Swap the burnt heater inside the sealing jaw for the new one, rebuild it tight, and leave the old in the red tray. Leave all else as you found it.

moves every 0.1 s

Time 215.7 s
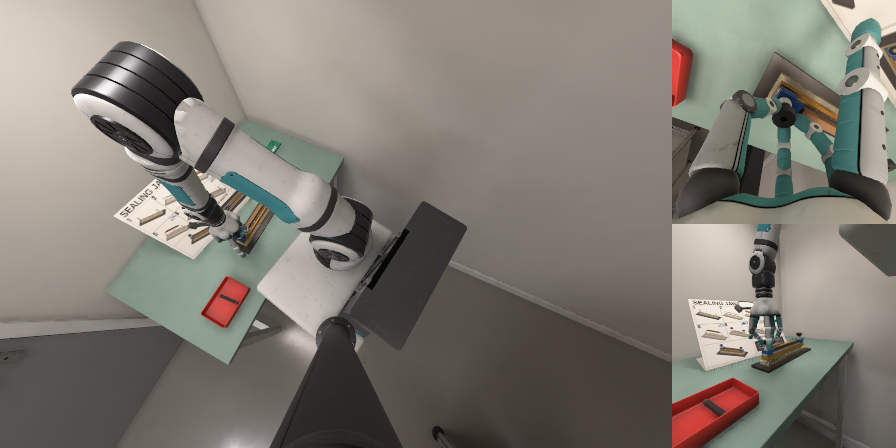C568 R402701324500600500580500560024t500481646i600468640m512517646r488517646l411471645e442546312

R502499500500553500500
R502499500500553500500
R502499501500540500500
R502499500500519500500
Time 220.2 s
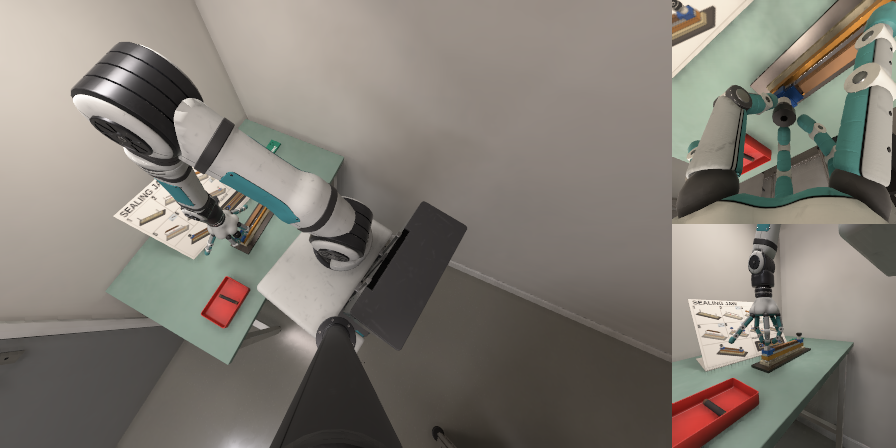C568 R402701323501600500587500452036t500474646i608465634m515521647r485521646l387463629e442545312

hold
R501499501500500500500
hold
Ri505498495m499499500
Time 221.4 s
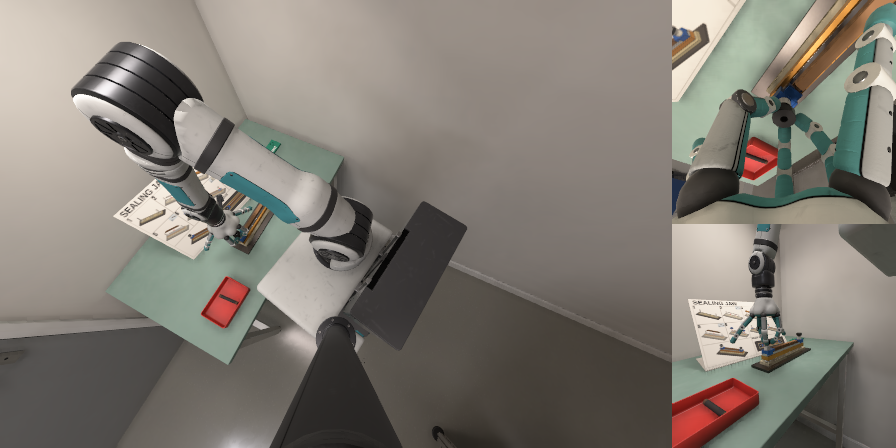C568 R402701324500600500571500430026t500479646i607465635m513516647r488518646l392465633e442546312

R502499500500550500500t500508497i494502504m494494497r503494498l506502505
R501499500500553500500t500509496i495501504m493493496r503493497l506502505
R501499500500553500500t500510495i494502504r504492496l506502504
R501499500500553500500i494502504m493493495l506502504
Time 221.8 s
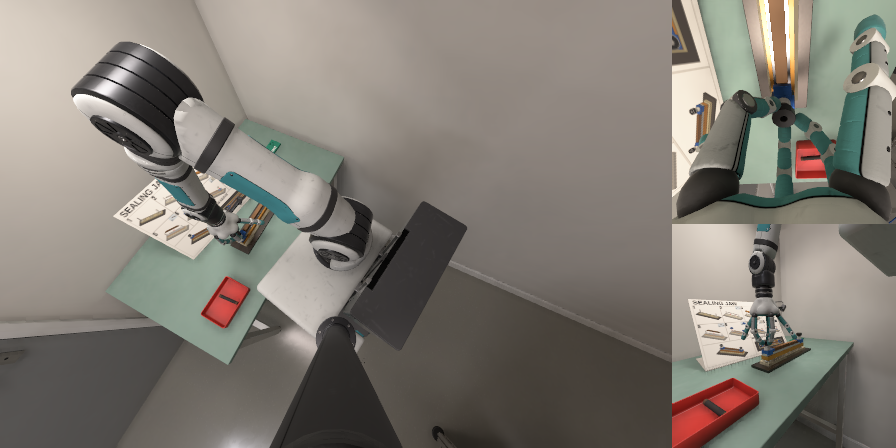C568 R402701324500600500502500400025t500480647i600468640m512516647r489517646l399467638e442546312

R501499500500553500500i496501503l506502504
R501499500500553500500i496501502l507502504
R501499500500553500500i498501501r503493497l507502504
R501499501500554500500i500500499l506502503
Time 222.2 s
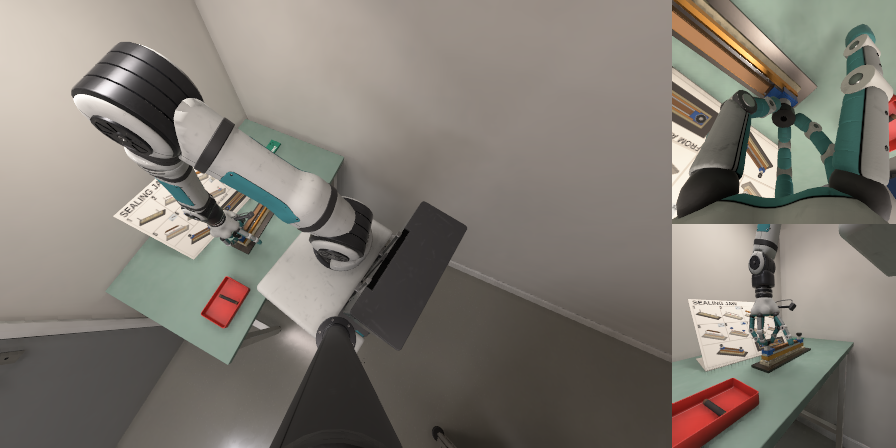C568 R402701323501600500431500428025t500480647i595469643m512516647r488517646l406469643e442546312

R501499501500553501500i498501501l505502503
R501499500500553501500i497501502
R501499500500553500500i495502503
R501499501500553500500
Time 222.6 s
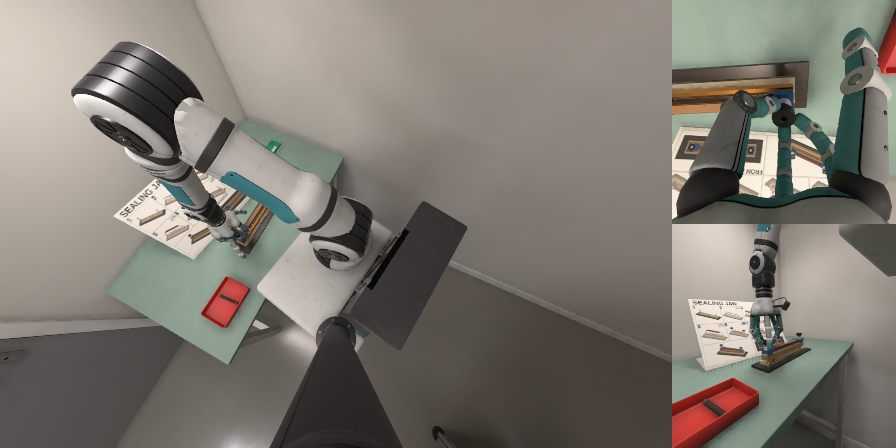C568 R402701324500600500400500498025t500480647i592470644m512516647r488517646l410471645e442546312

R501499501500553500500i499500500m494493496
R501499501500553500500
R501499501500553500500i499500500
R501499500500553501500
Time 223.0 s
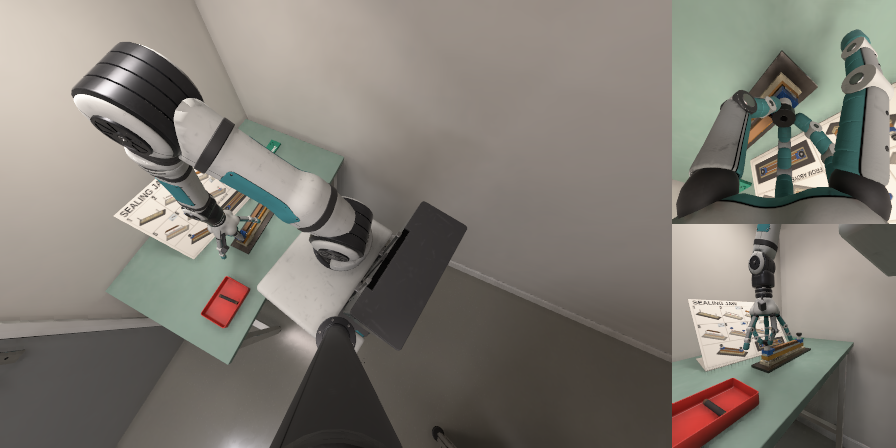C568 R402701324500600500428500569025t500480647i591470644m512516647r489517646l410471645e442546312

R502499500500553501500
R502499501500553500500
R502499501500553500500
R502499500500553500500
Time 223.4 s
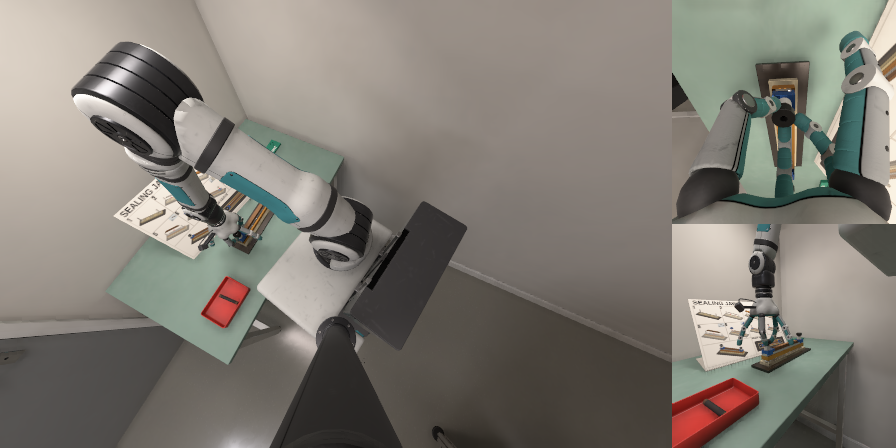C568 R402701324500600500497500600025t500480647i590471645m512516647r488517646l410471645e442546312

R502499500500554500500
R502499500500554500500
R502499500500553500500i499500500m493494496r502492496
R502499500500553500500
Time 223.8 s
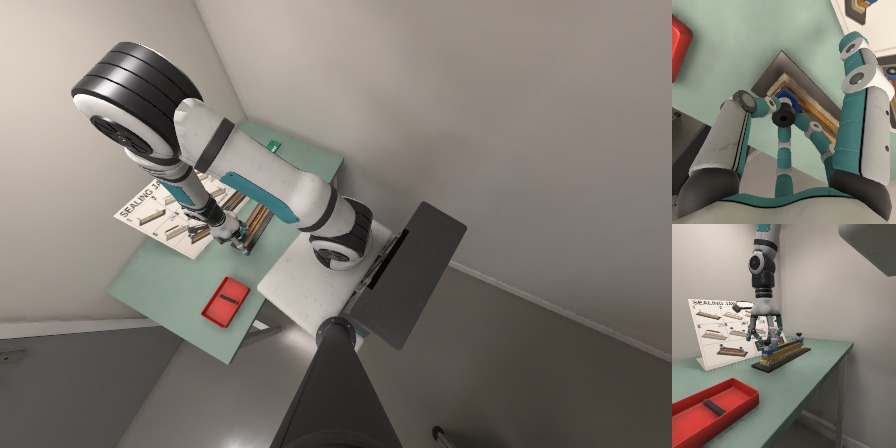C568 R402702324500600500569500573025t500480647i589471645m512516647r488517646l410471645e442546312

R502499500500553500500
R502499500500553500500
R502499500500553500500
R502499500500546500500
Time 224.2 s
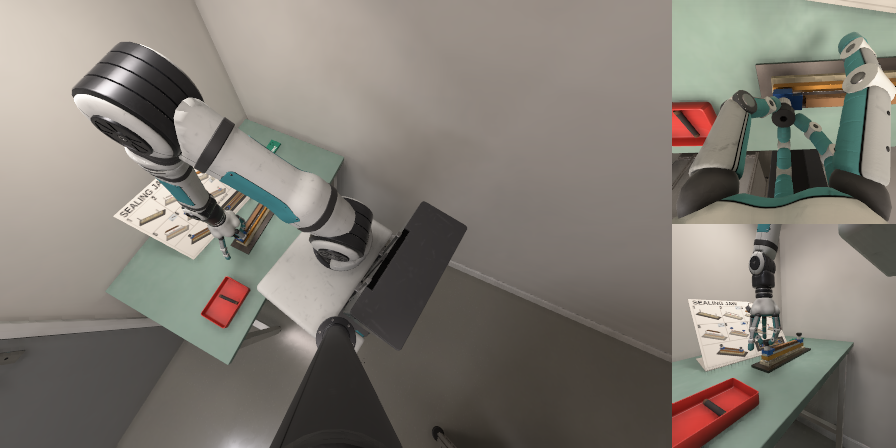C568 R402702324500600500600500504025t500480647i589471645m512516647r488517646l410471645e442546312

R501499500501527500500
hold
R501499500500501500500
hold
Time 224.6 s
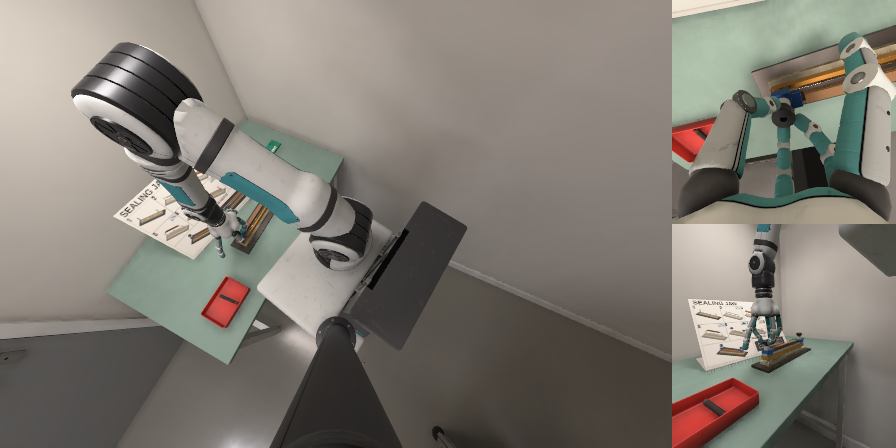C568 R402702324500600500599500489025t500480647i589471645m511516647r488517646l410471645e441546312

hold
Rt500507497m496496498r502495498
R501499500500499500500t500502499m499499499r501499499
R502499500500498500500t500499500m501500500r500501500
R502499500500496501500m500501500r499500500
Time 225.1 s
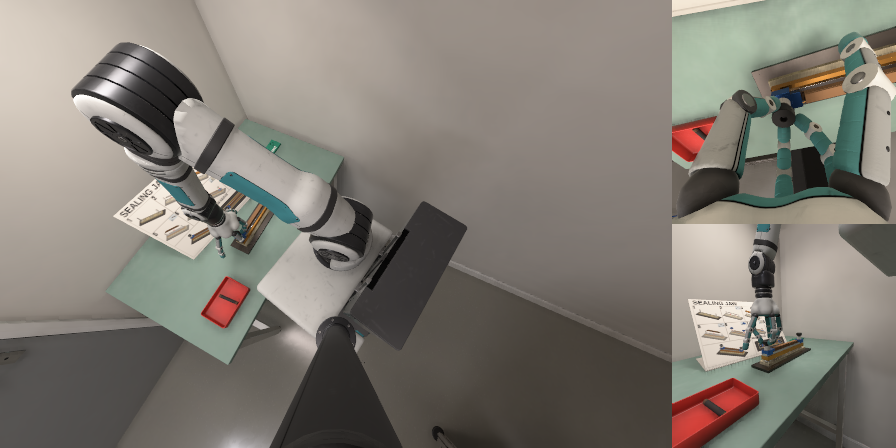C568 R402702324501600500600499490027t500479647i589471645m512517647r487518646l410471645e441546312

R501499500500492501500t500499500m500501500r499501500
R501499500500485500500m500501500
R501499500500469500500t500496500i502500499m503503500r498503500l498500499
R502499500500455500500m504503499
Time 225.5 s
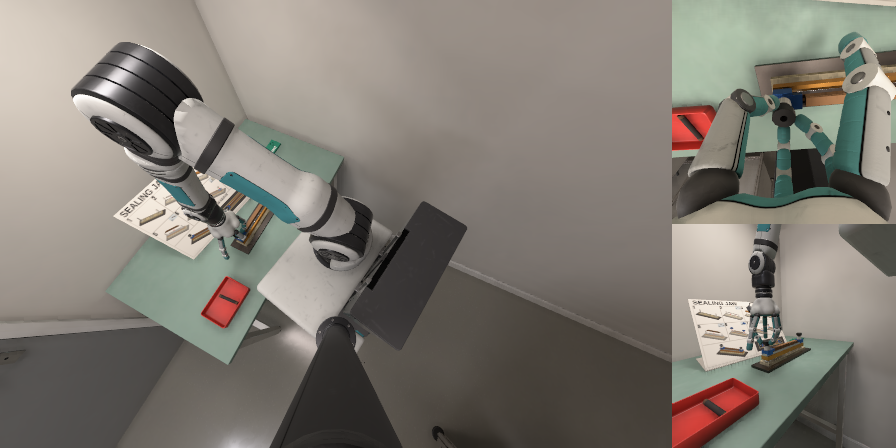C568 R402702324500600500599500516030t500477647i589471645m513519647r486519646l410471645e442546312

R502499500500448500500r499501500
R502499500500447500500i510496494m501501500r500501500l489496493
R501499500500447500500i513496493l487495492
R501499500500447500500i517494489r500501500l485494490
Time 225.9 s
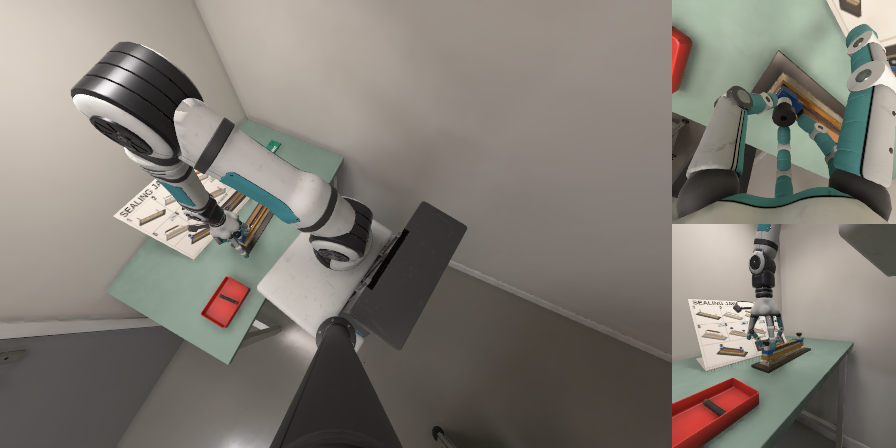C568 R402701324500600501560500580036t500474647i598468640m515521647r485520646l401468640e442545312

R501500501500447500500i513496491l488496491
R502500501500447500500i509497493l491497493
R502499500499447500500l494498495
R501498500500447500500i502499498
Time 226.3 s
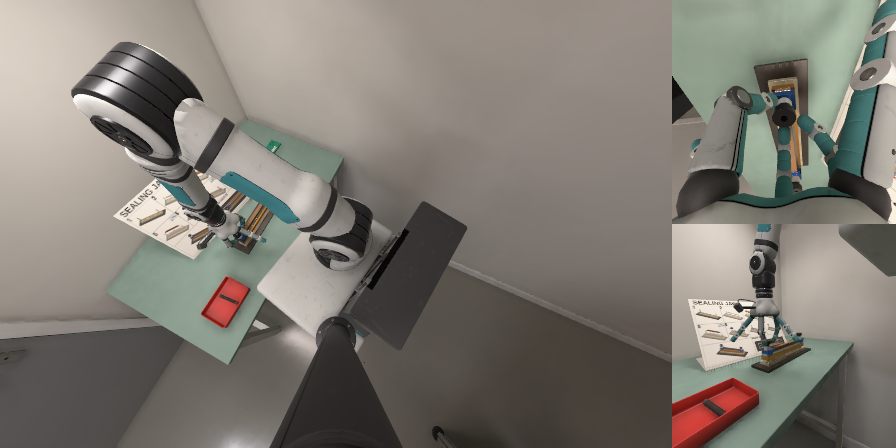C568 R402702324500600500485500599036t500474647i611464631m515521647r485521646l389464631e442546312

R501499500500447500500
R501499500500447500500i501500499l499500499
R501499500500447500500
R501499501500447500500
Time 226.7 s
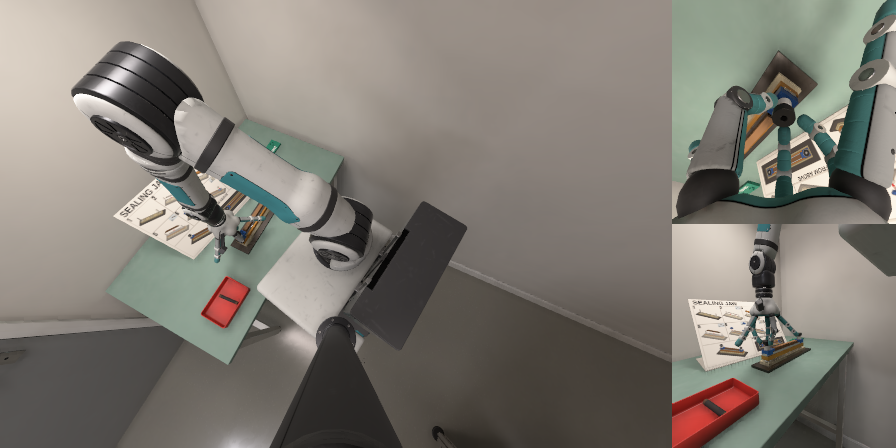C568 R402701324500600500420500560036t500474647i612464630m515521647r485521647l388463629e442546312

R502499500500447500500
R502499500500447500500i502499498
R501499500500447500500
R501499500500447500500
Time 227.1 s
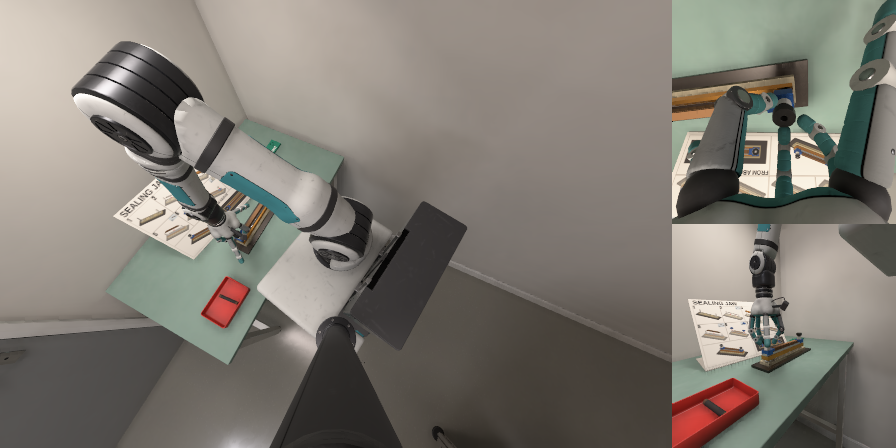C568 R402701324500600500401500486036t500474647i612464630m515521647r485521647l387463629e442546312

R501500500500447500500i501500499
R501499500500447500500
R501499501500448500500
R501499501500448500500
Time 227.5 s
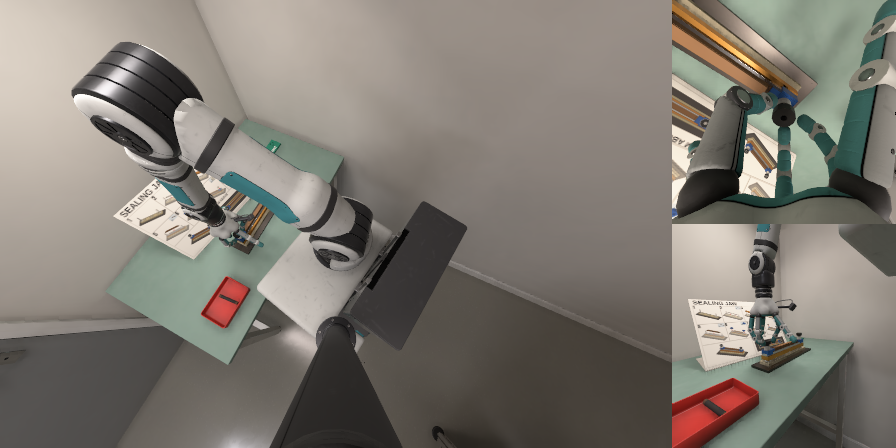C568 R402702324500600500439500420036t500474647i612464630m515521647r485521647l387463629e442546312

R502499500500447500500i502499498
R502499500500447500500
R501499500500447500500
R501499500500447500500i500500499
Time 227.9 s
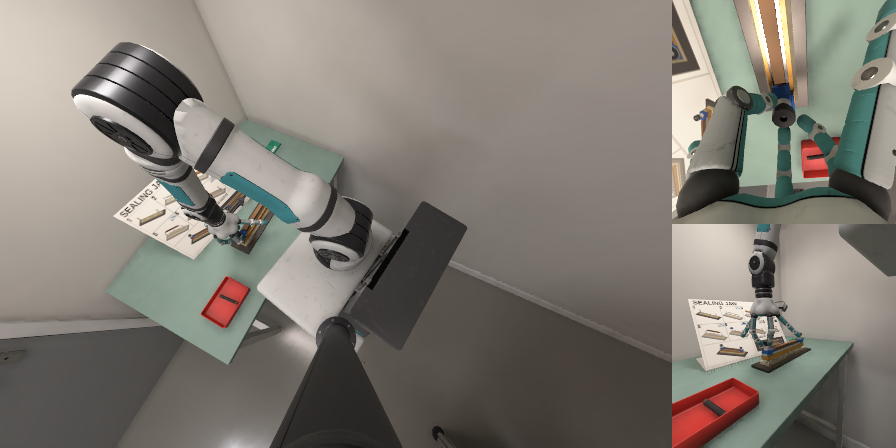C568 R402702324501600500513500401036t500474647i613463629m515521647r485521647l387463629e441546312

R501499500500447501500
R502499500500447501500
R502499501500447500500i504499497
R502499501500461500500i504499496
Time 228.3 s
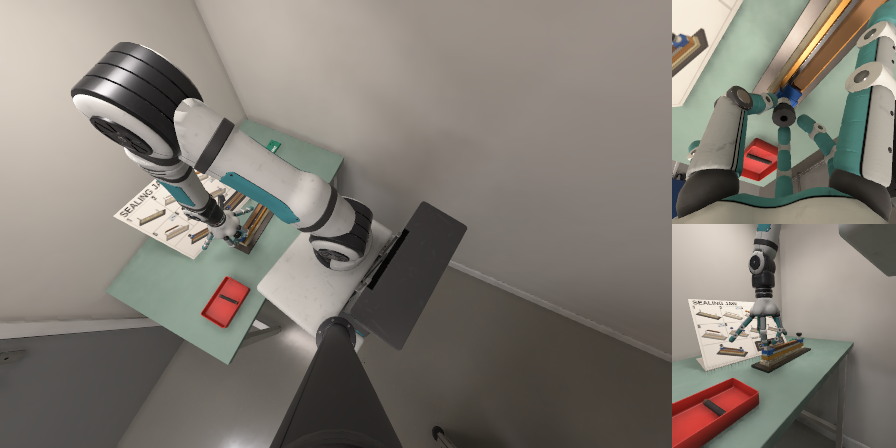C568 R402702324500600500579500439036t500474647i610464632m515521647r485521647l387463629e442546312

R501499500500482500500
Ri501500499
hold
Rt500501500m499499500
Rt500505500m497496500r502497500
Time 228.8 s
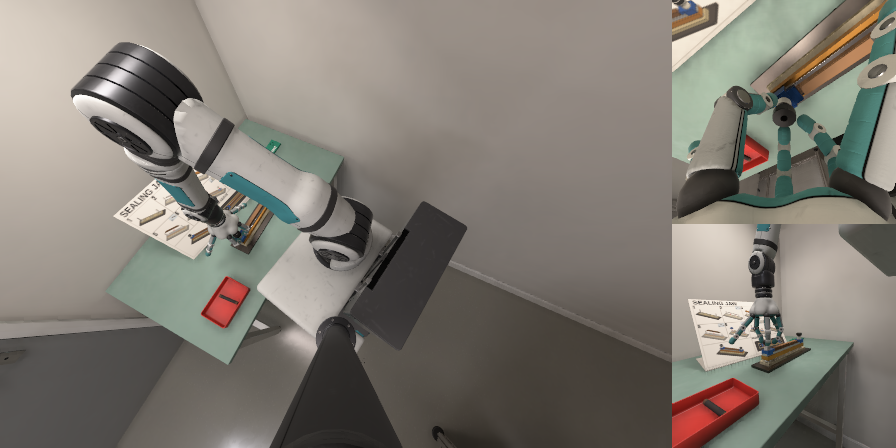C568 R402701324500600501588500452036t500474647i613464629m515521647r485521647l387463629e442546312

Rt500506500m497495500r503496500
R502500501500501500500t500506500m497495500
R502499501500503500500t500501499m499499499r501498500
R501499500500507500500t500504498i499500501m498497498r501498499l501500501
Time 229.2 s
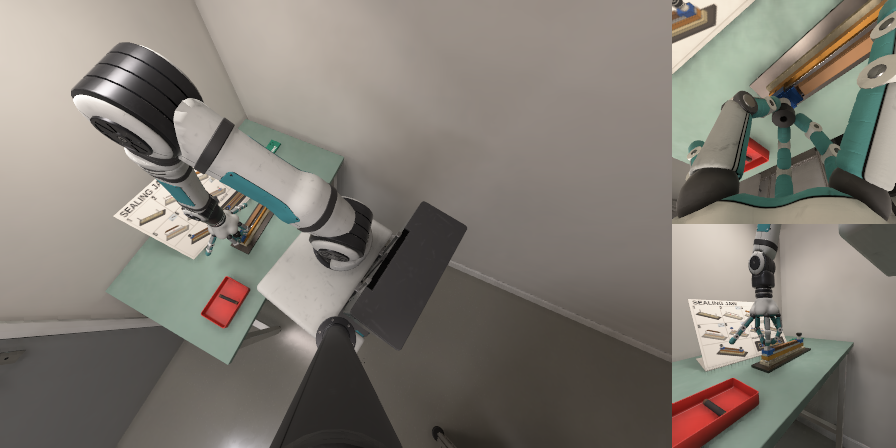C568 R402702324500600501587500451027t500479647i613464629m512517647r487518647l387463629e442546312

R501499500500512500500t500507496i494502505m496495497r503495497l505502505
R501499500500524500500l506502505
R502499500500540500500i494502505r502497498l506502506
R501499500500550501500t500507497i494502505m495495497r503496498l506502505
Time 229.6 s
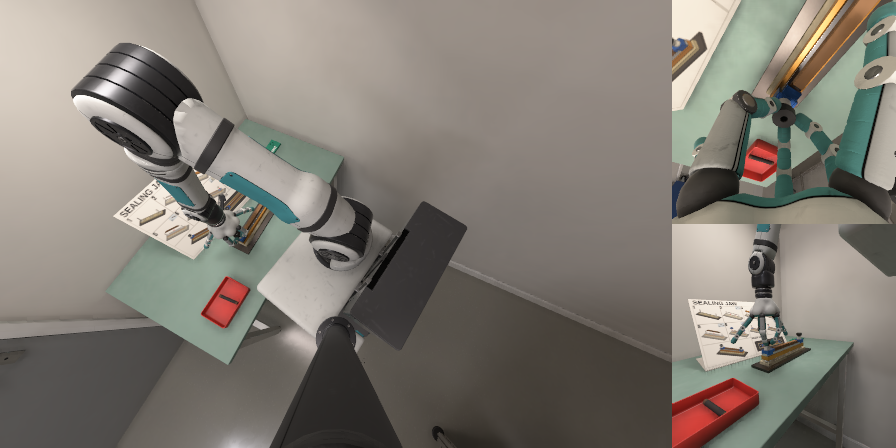C568 R402702324501600500564500423025t500480646i607465634m512516647r488517646l393465634e441546312

R501499500500553501500i494502505m495494496l506502505
R501499500500553500500t500509496i494502504m494493496r504494497l506502505
R501499500500553500500i494502504
R501499500500553500500i493502504
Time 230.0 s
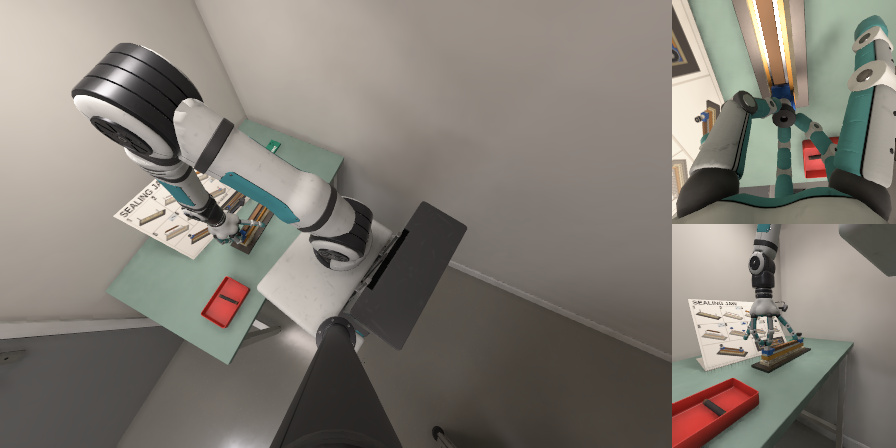C568 R402702324500600500492500400024t500481646i600468639m512516646r488517646l399467639e441546312

R501499500500553500500i493502504
R501499500500553500500i493502504
R501499500500553501500i493502504m493494496
R501499500500553501500
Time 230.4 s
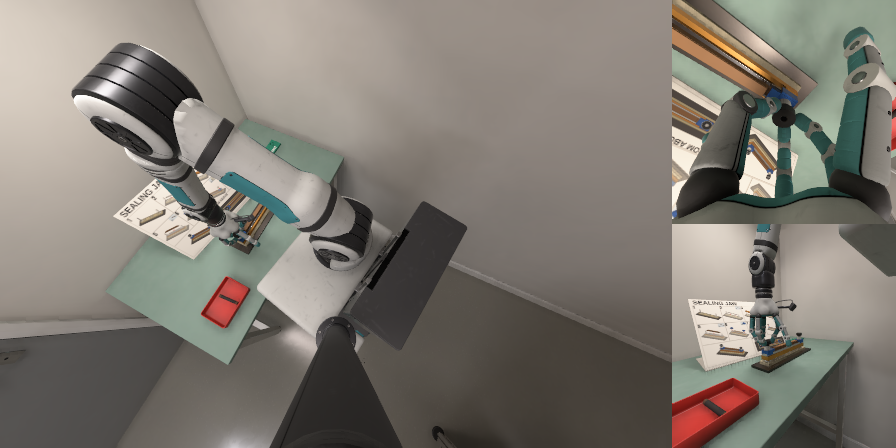C568 R402702323500600500424500435024t500481646i592470644m512516646r488517646l400468640e441546312

R501499500500553500500
R501499501500553500500
R501499501500553500500
R501499500500553500500
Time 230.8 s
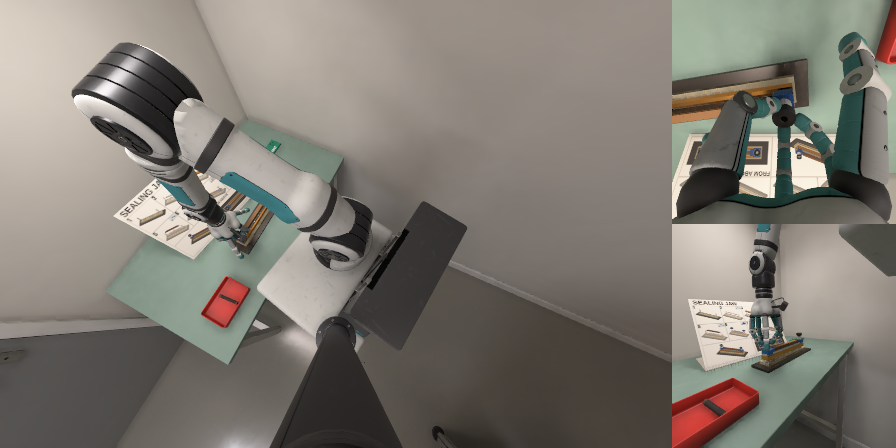C568 R402702324500600500400500508024t500481646i589471645m512516646r488516646l400468640e441546312

R501499501500553500500
R501499501500553501500
R501499501500553501500
R502499501500553500500
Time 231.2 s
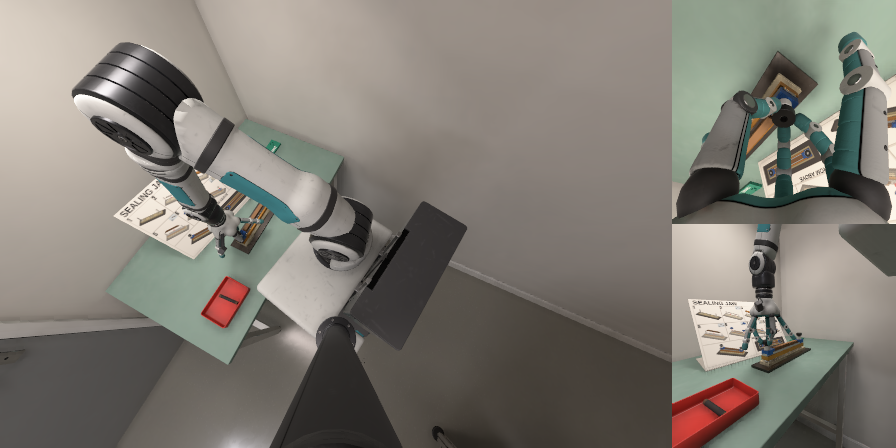C568 R402702324500600500435500576024t500481646i589471645m512516646r488516646l400468640e441546312

R502499500500553500500
R501499500500553500500
R502499501500553500500
R502499501500553500500
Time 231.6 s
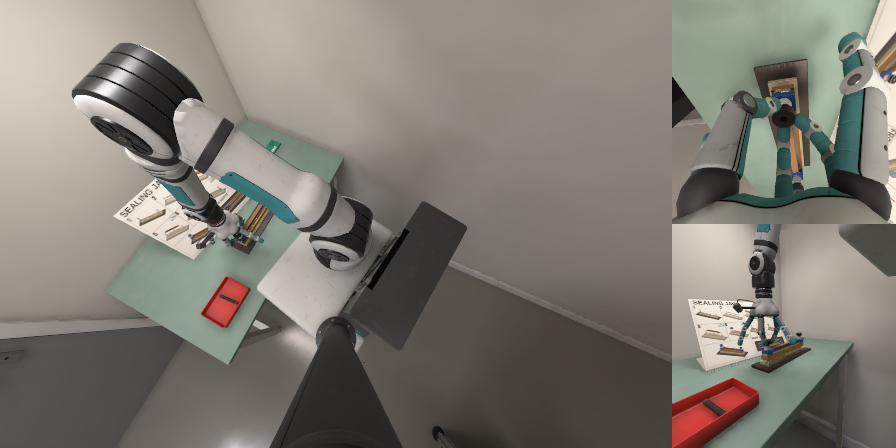C568 R402702324500600500507500600024t500481646i589471645m512516646r488516646l400468640e441546312

R502499500500553500500
R502499500500554500500
R502499500500554500500
R502499500501553500500
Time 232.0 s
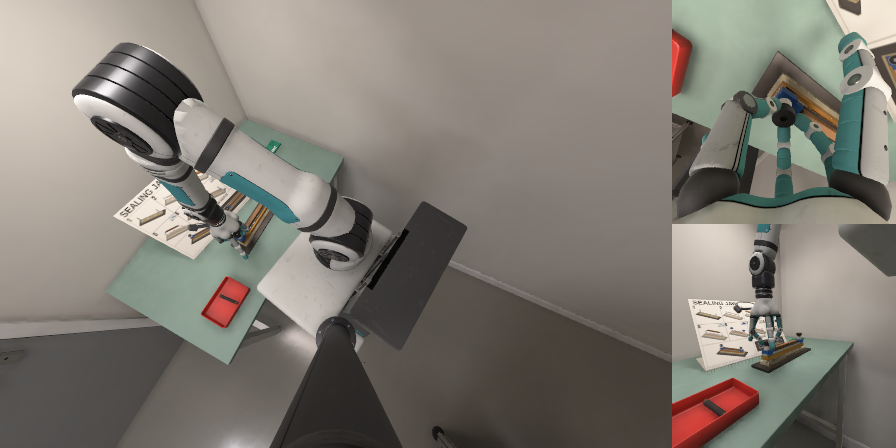C568 R402702324500600500576500565024t500481646i589471645m512516646r488516646l400468640e441546312

R502499500501553500500
R502499500500553500500
R502499500500546500500
R502499500500527500500
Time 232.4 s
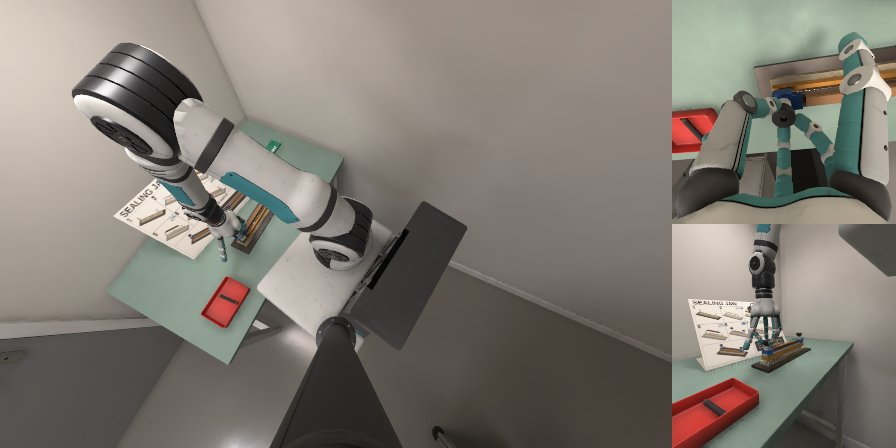C568 R402702324500600500600500497024t500481646i589471645m512516646r488516646l400468640e441546312

Rm494494496r505496497
hold
hold
Rt500506497m496496497r503497498
R501499500500499500500t500501499m499499499r501499499
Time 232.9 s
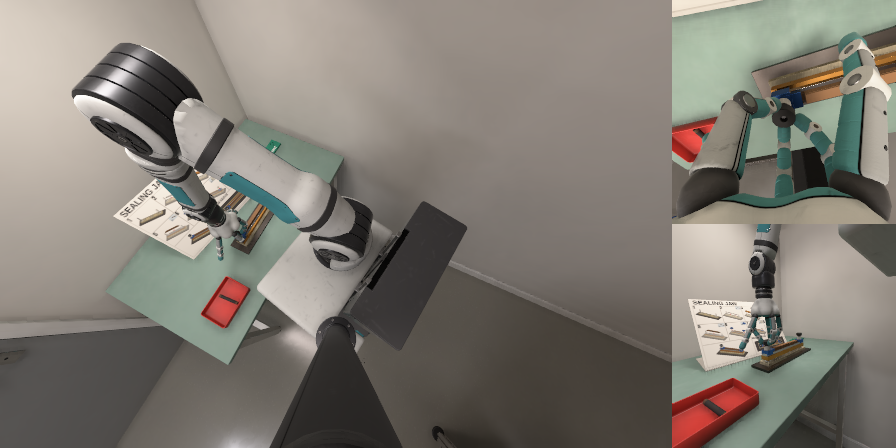C568 R402702324500600500599500489024t500481646i589471645m512516646r488517646l400468640e441546312

R501499500500498500500t500499500m500501500r499500500
R501499500500496500500r499501500
R501499500500492500500t500499500m500501500
R501499500500485500500t500499500m501501500r500501500
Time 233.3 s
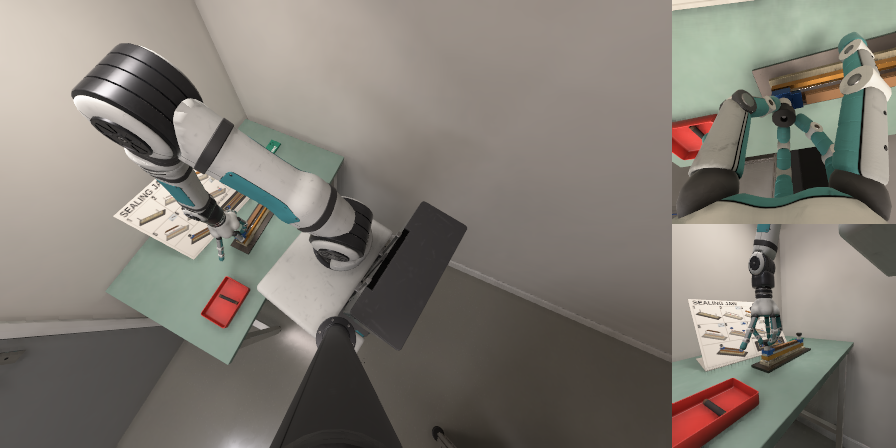C568 R402702323501600500600499496027t500479647i589471645m513517647r487517646l400468640e441546312

R501499500500469501500t500496500m503503500r498503500
R501499501500455501500r498503500
R502499501500448500500
R502499500500447500500t500498500i510497495l495498496
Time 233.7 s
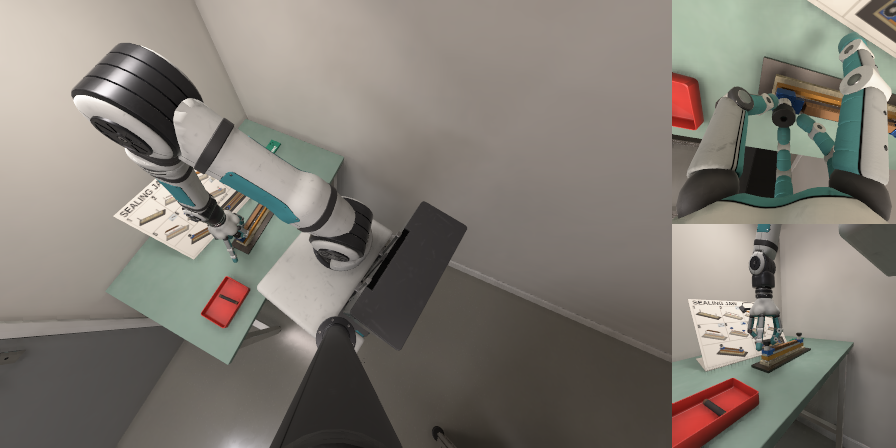C568 R402702324500600500586500552034t500475647i589471645m515520647r485520646l400468640e441546312

R501499500500447500500i513496492m500501500l491497493
R501499500500447500500i513496492
R502499500500447500500i511496492l495498496
R502499500500447500500i511496491l496499496
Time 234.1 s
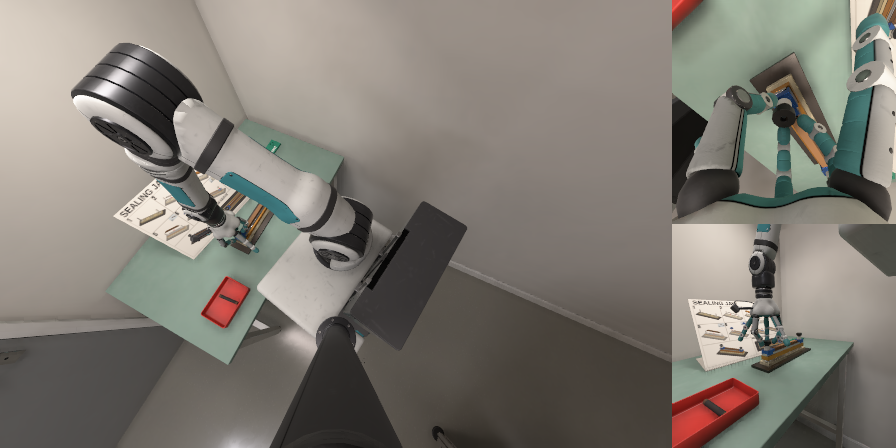C568 R402702323500600500524500597036t500474647i604466637m515521647r485520646l392465634e441546312

R501499501500447500500i509497493l496499496
R501499501500447500500
R501499500500447500500l493498494
R502499500500447500500i501500499
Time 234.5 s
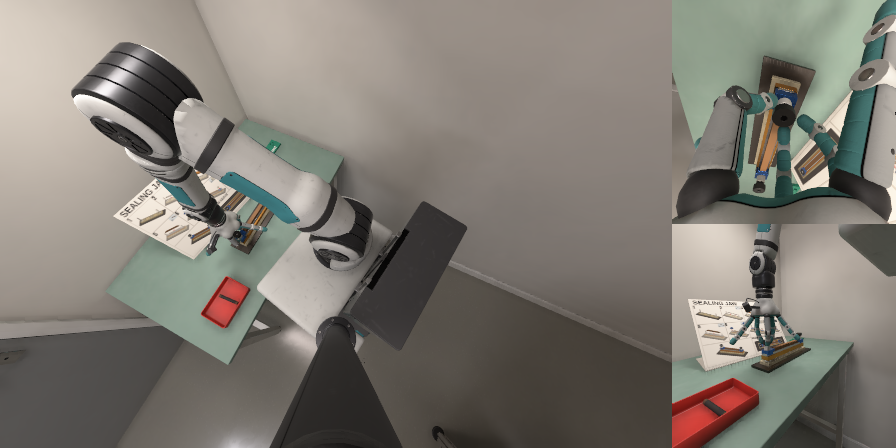C568 R402702324500600500449499586036t500474647i611464631m515521647r485521646l392465633e441546312

R502499500500447500500
R501499500500447500500l497499497
R501499500500447500500
R501499500500447500500
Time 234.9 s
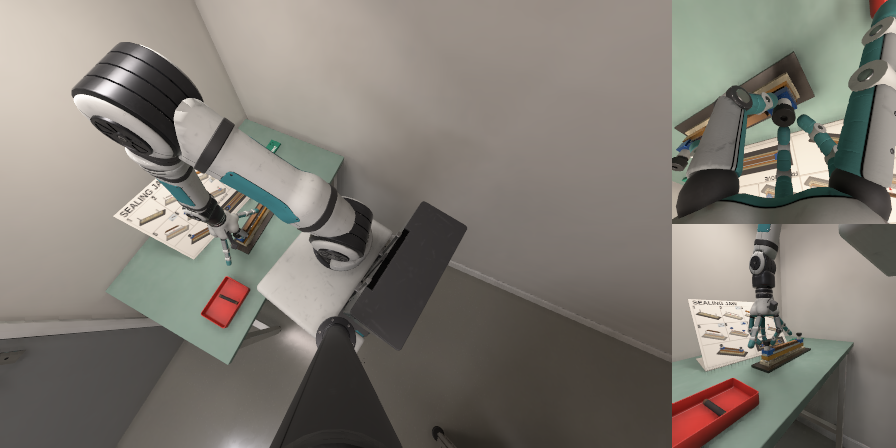C568 R402702323500600500403500525036t500474647i611464631m515521647r485521646l388464630e442546312

R502499501500448500500
R501499501500448500500
R501499500500447500500
R501499500500447500500
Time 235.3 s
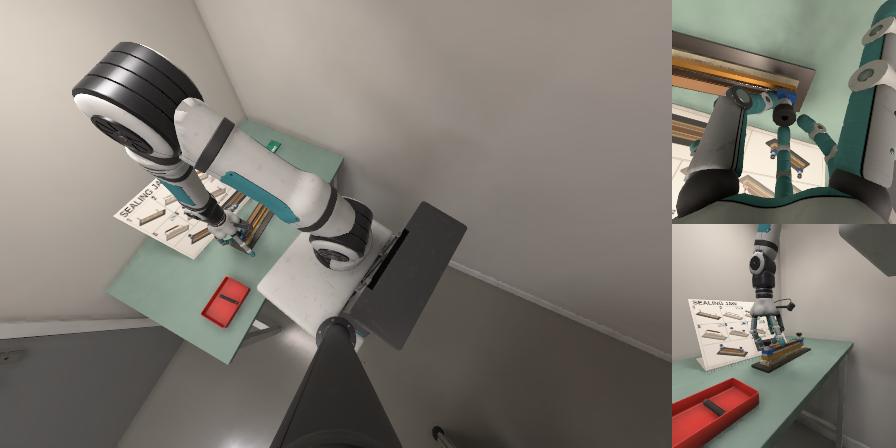C568 R402702324500600500414500450036t500474647i611464631m515521647r485521646l388464630e441546312

R502499500500447500500
R502499500500447500500
R501499500500447500500
R501499500500447500500
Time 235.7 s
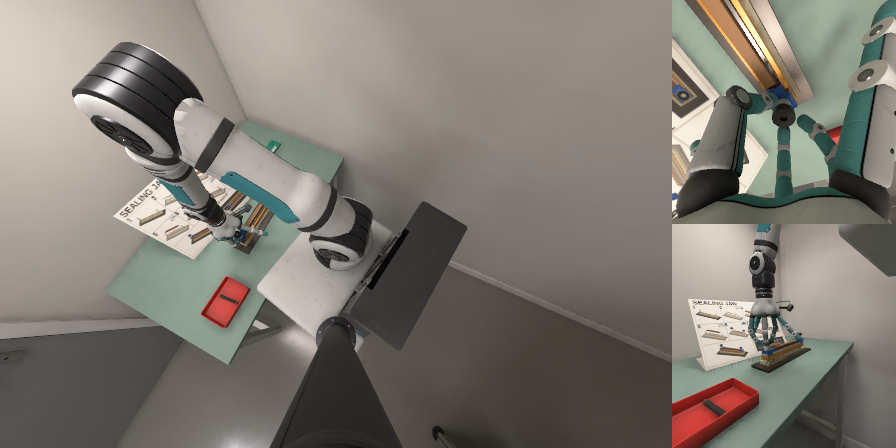C568 R402702324500600500474500403036t500474647i611464631m515521647r485521646l388464630e441546312

R501500500500447500500
R501499500500447501500
R501499501500447501500
R502499501500447500500
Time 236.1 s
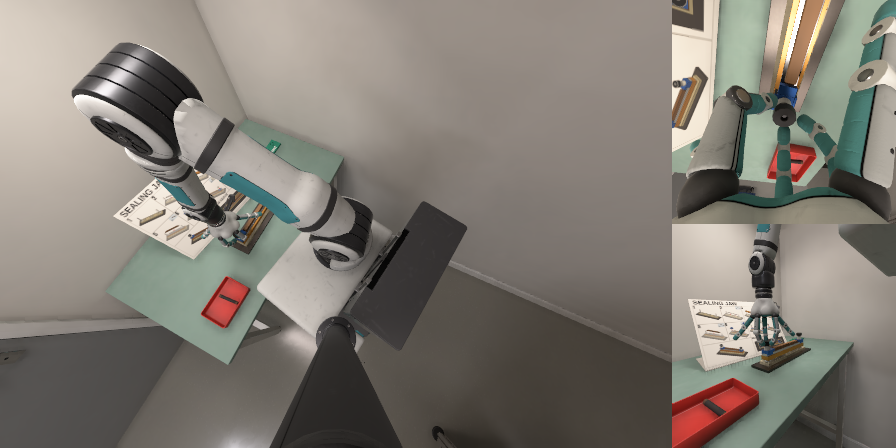C568 R402702324500600500550500413036t500474647i611464631m515521647r485521646l388464630e441546312

R502499500500447500500
R501499500500461500500
R501499500500482500500
hold
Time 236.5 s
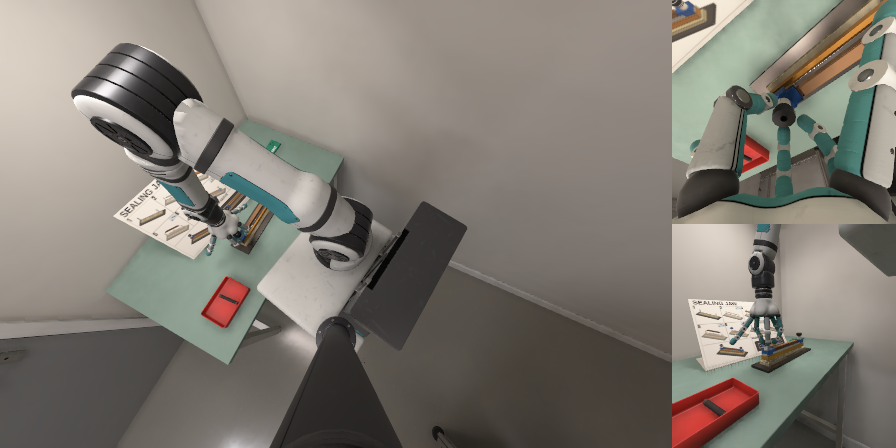C568 R402702324501600500588499452036t500474647i611464631m515521647r485521646l388464630e441546312

hold
Rt500502500m499498500r501499501l499499499
R501499501500501501500t500505500m497496500r502497501
R501499500500502501500t500505500m497496500r503497500
R502499500500504500500t500505500m497496500r503496500
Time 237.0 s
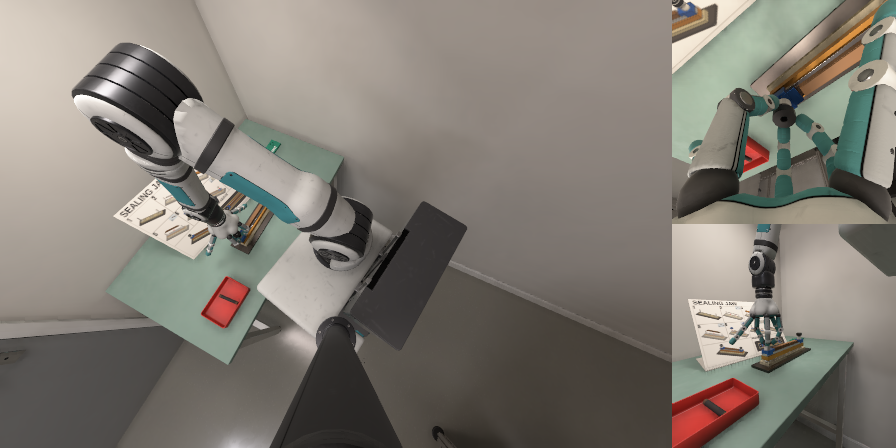C568 R402702324500600500587500451029t500478647i611464631m513518647r486519647l388463630e441546312

R502499500500509500500t500503498i501499499m498497498r503497498
R502499500500516500500t500507496i499500501m496495497r504495497l503501502
R501499500500531500500t500510494i495501504m495493495r505492495l506502506
R501499500500545500500t500509496i493503506m495495497
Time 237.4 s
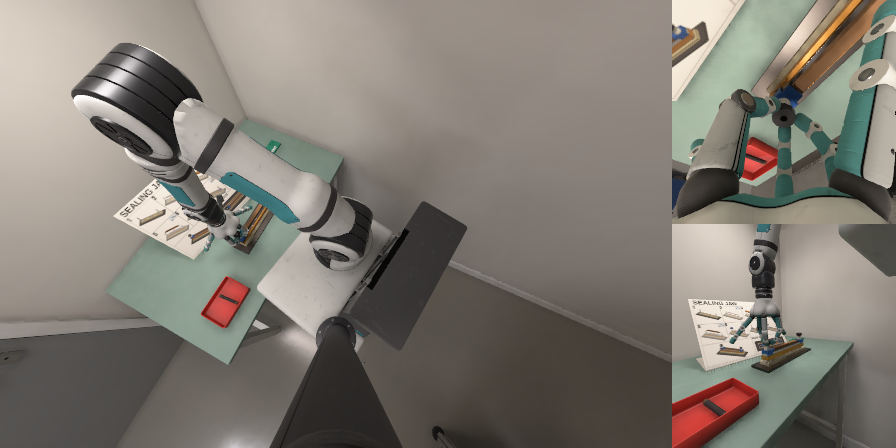C568 R402702324500600500572500430025t500480646i610464632m513516646r488518646l390464632e441546312

R501499500500551500500i493502506l506502505
R501499501500553500500i494502505m494495497l506502505
R501499501500553500500i494502505l506502505
R501499500500553500500i496501503r503492496l506502504
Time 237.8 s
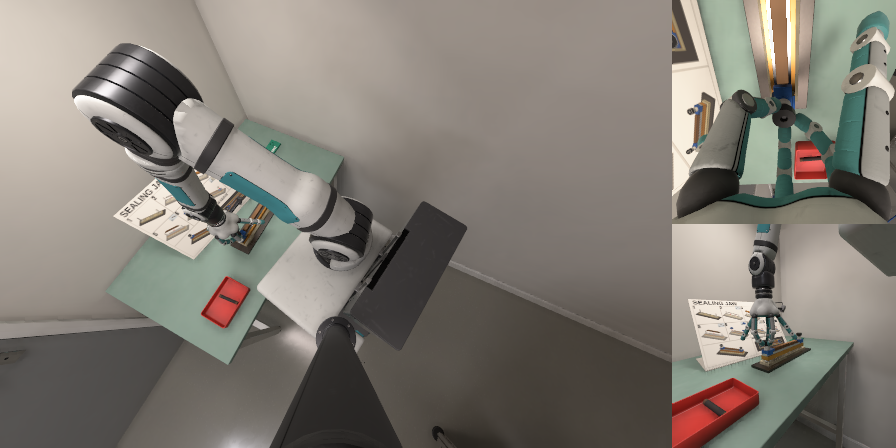C568 R402702324501600500503500400025t500480646i602467638m512516646r489518646l397466637e441546312

R501499500500553500500
R501499500500553500500
R501499500500553500500l504502503
R501499500500553500500l506502503
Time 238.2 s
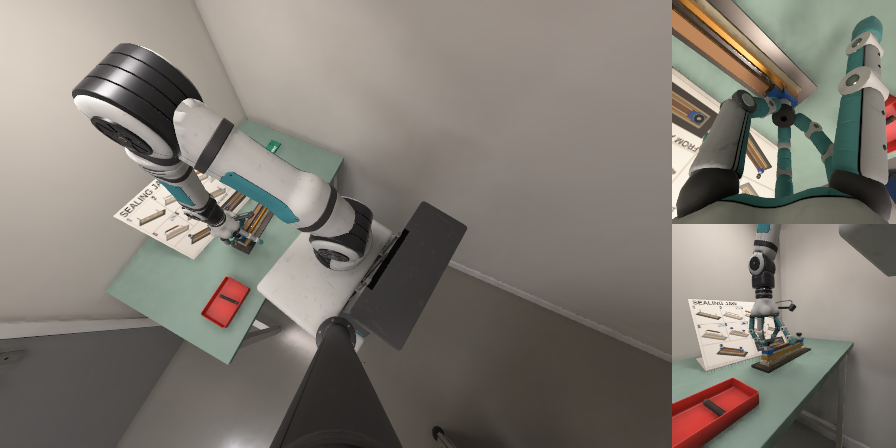C568 R402702323500600500432500427024t500480646i600467640m512516646r488517646l402468641e441546312

R501499501500553500500
R501499501500553500500m495496497l502500501
R502499500500553500500l503501501
R502499500501553500500
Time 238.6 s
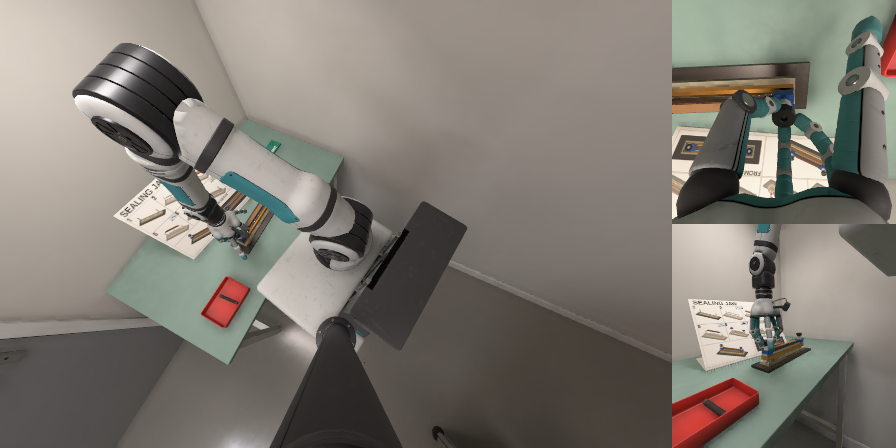C568 R402702324500600499400500496024t500480646i600467640m512516646r488517646l407470643e441546312

R501499500501553500500
R501499500500553501500l502501501
R502499501500553501500
R502499501500553500500
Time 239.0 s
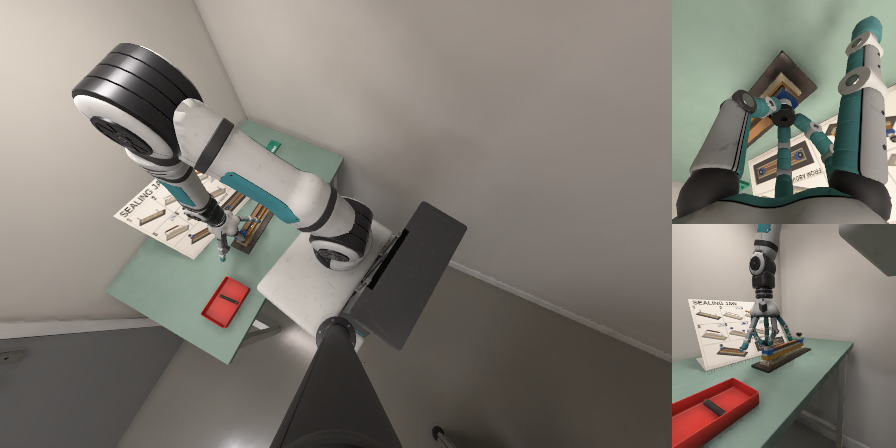C568 R402702324500600500426500568024t500480646i600467640m512516646r488517646l410471645e441546312

R501499500500553500500
R501499500500553500500
R502499500500553500500
R502499500500553500500
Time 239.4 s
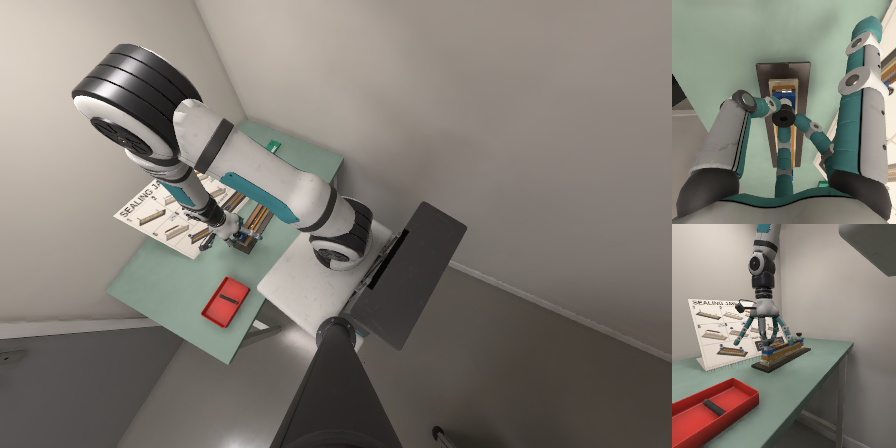C568 R402702324500600500495500600025t500480646i600467640m512516646r488517646l411471645e441546312

R502499500500553501500
R502499500500553501500
R502499500500553500500
R501499500500553500500
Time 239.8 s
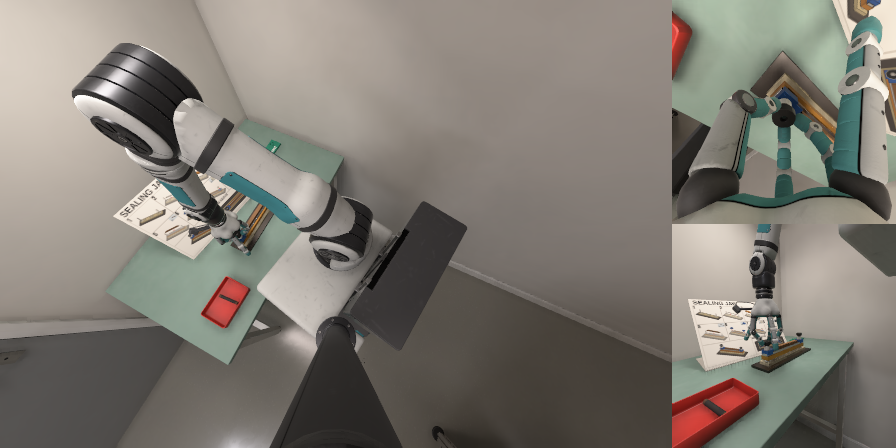C568 R402702324500600500567500574025t500480646i600467640m512516646r488517646l411471645e441546312

R501499500500553500500
R501499500500553500500
R501499500500553500500
R501498500500540500500
